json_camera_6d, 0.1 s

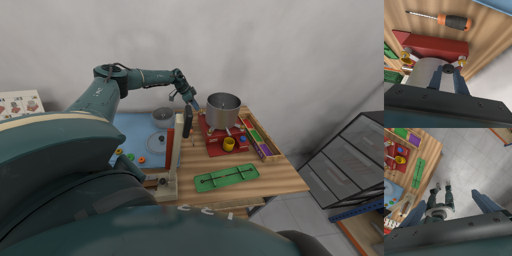R 365 -13 67, 0 73 68, 77 43 -46, 110. L 28 -124 744, 53 60 60, -8 -68 73, 27. Base. Head 39 43. Camera 1423, 0 -73 -68
{"right": {"position": [0.365, -0.013, 0.067], "rotation": [0.633, -0.526, 0.567, 0.774, 0.430, -0.465], "gripper": 0.110}, "left": {"position": [0.028, -0.124, 0.744], "rotation": [-0.846, 0.433, 0.312, -0.075, -0.675, 0.734], "gripper": 0.027}, "base": [0.000, 0.000, 0.000], "head": [0.687, 0.747]}

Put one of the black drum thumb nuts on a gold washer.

{"right": {"position": [0.365, -0.013, 0.067], "rotation": [0.633, -0.526, 0.568, 0.774, 0.431, -0.465], "gripper": 0.110}, "left": {"position": [0.049, -0.154, 0.761], "rotation": [-0.799, 0.583, 0.149, -0.335, -0.637, 0.694], "gripper": 0.000}, "base": [0.000, 0.000, 0.000], "head": [0.688, 0.747]}
